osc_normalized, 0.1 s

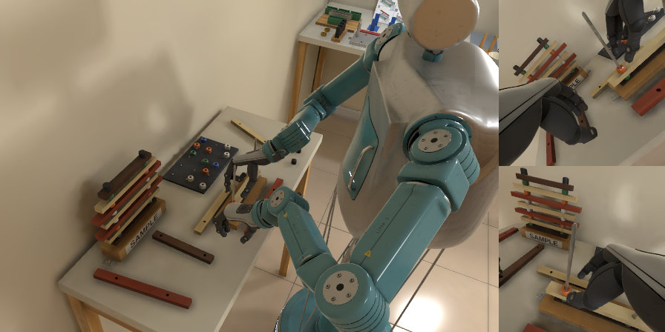R 426 4 87, 19 46 -87, 92 -38 0, 19, tips 15 23 125, 15 70 126, 6 43 72. L 409 160 83, 11 -4 -99, -93 34 -12, 34, tips 15 -22 125, 21 -71 125, 4 -71 125. Camera 353 841 892, 4 -76 -65, -99 -10 6

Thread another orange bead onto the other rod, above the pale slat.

[0.049, -0.045, 0.102, 0.000, 0.014, 0.049, 0.60, 0.000, 0.000, 0.000, 0.000, 0.000, 0.000, -0.003, -0.001, 0.008, 0.000, 0.000, 0.000, 0.000, 0.000, 0.000, 0.31, 0.000, 0.000, 0.000, 0.000, 0.000, 0.000, 0.000, 0.000, 0.000]
